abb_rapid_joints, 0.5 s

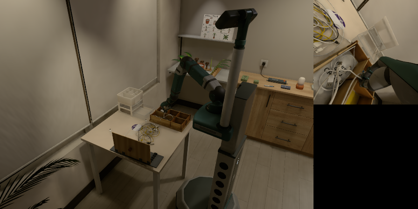R joints 20 62 104 -22 -28, 581 -190 84, -4 -29 -96, 100 4 -6, 0, tips 14 41 125, 23 46 124, 7 49 126. Torso joints 756. Base. Camera -329 1239 1151, 50 -70 -51, -82 -58 0
MoveAbsJ [19.7,61.7,103.5,-22.3,-28.0], vmax, fine, tool0;
g_MoveTo 0.0;
Set_thumb [13.9,41.0,124.7];
Set_index [23.1,46.2,124.2];
Set_middle [6.5,49.3,126.3];
Set_torso [756.2];
Set_base [0.0,0.0,0.0];

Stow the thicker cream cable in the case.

MoveAbsJ [19.7,57.9,105.7,-20.6,-28.0], vmax, fine, tool0;
Set_thumb [15.9,51.0,121.7];
Set_index [22.9,45.4,124.2];
Set_middle [5.8,43.3,123.4];
Set_base [0.1,0.0,0.0];
